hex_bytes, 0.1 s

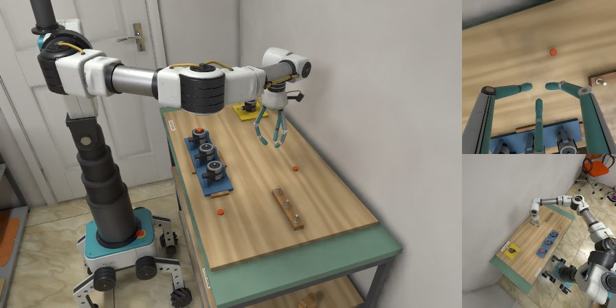R 128 665 989, -1 100 0, -47 0 -88, 32, tips 0 -22 200, 19 11 200, -20 11 200. Base. Camera 782, -2 59 81, 100 3 0

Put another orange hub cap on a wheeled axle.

8FB7EF87D800800800D13800800800800800800800800800800800800
